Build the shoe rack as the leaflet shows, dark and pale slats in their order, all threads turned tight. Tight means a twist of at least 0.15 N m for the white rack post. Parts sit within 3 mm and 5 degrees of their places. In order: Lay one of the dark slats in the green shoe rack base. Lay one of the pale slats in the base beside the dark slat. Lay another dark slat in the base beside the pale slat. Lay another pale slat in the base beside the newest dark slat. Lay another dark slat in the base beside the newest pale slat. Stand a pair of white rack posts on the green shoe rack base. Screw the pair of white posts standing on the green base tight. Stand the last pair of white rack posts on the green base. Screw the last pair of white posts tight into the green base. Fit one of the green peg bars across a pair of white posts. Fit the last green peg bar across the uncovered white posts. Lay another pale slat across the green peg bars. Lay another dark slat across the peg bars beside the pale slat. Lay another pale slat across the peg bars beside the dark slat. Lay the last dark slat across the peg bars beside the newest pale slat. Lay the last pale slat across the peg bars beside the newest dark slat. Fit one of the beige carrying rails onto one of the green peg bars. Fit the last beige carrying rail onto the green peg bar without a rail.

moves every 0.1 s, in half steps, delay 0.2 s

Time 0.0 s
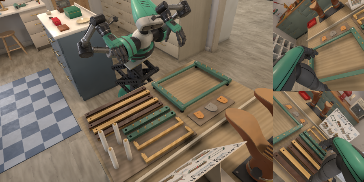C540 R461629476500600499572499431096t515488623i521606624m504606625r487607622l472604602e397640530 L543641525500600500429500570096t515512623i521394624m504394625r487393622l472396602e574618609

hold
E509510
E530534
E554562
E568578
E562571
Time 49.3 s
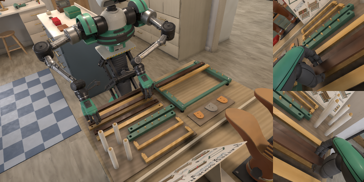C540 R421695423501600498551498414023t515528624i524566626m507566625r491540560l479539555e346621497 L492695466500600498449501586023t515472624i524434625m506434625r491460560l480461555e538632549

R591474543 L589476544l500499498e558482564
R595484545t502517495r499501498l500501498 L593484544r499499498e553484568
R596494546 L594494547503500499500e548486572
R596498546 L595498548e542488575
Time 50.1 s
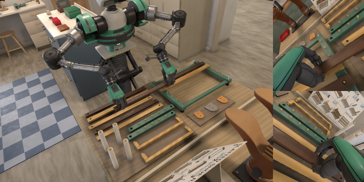C540 R460688440500600498552499415023t516528624i524566626m507566625r490542556l478542551e363629485 L531687484500600499448501586023t515472624i524434625m506434625r490458556l478459551e561624577

R596500546e585526479 L595500545e515490572
R596500546e589522484 L595500545e510490569
R596500546e593518489 L595500548e506490564
R598498547e594516495 L595498548e504490560
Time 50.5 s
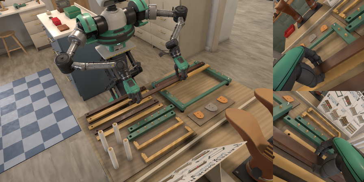C540 R482688450500600499553500415023t516528624i524566626m507566625r490543556l478542551e380634479 L553687493500600499448501586023t515472624i524434625m506434625r490457556l478459551e566621593

R598498547e596514503 L595498548e501492553
R596498546e596510510 L596498546500498500500e498492547
R596498546498498499500e596506515 L596498546
R596500546e596506522 L595500548
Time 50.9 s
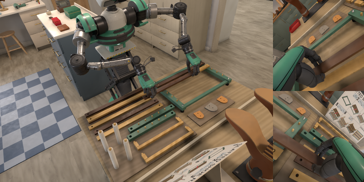C540 R503688459500600500553500415023t516528624i524566626m507566625r490543556l478542551e401638477 L574687503500600500448500586023t515472624i524434625m506434625r490457556l478459551e567619607

R596498546e596504529 L595498548
R590500542501500498500e586498533 L587500543
R574506537 L572506535
R550508526 L550508526
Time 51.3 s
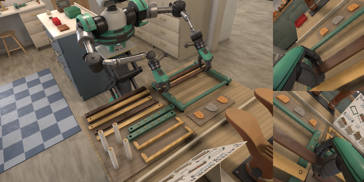C540 R524688469500600499553500415023t516528624i524566626m507566625r490543556l478542551e423639481 L595687513500600500448500585023t515472624i524434625m506434625r490457556l478459551e566618615

R526510515 L526508512
R508508505 L509508504
L500504500
R500500500
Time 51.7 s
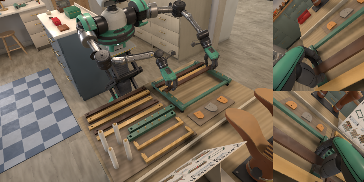C540 R534690473500600500553500415023t516528624i524566626m507566625r490543556l478542551e435639487 L605689517500600500448500585023t515472624i524434625m506434625r490457556l478459551e566619616

hold
hold
R497506501 L496506502
R496512502 L495514504
R496514502 L495516504
